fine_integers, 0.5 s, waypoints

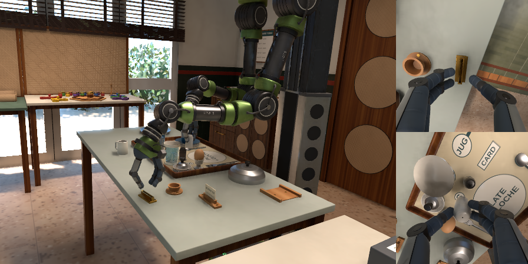R 394 -3 120, 0 -1 -100, -54 -84 1, 24, tips 0 -22 145, 12 19 146, -12 20 147. L 583 339 59, 0 0 -100, 87 50 0, 26, tips 0 22 145, 12 -21 146, -12 -21 147. Base. Camera 611 1277 448, -19 -96 -23, -98 18 5
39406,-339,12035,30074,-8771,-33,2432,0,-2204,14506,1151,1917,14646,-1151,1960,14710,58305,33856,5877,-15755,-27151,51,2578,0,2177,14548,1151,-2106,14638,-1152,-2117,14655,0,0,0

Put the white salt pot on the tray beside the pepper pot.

39142,1161,7228,30146,-8798,-35,932,0,-1518,14315,1151,1449,14494,-1152,1284,14524,58301,33856,5870,-15753,-27148,43,2608,0,2226,14541,1152,-2179,14636,-1152,-2104,14658,-15,5,0
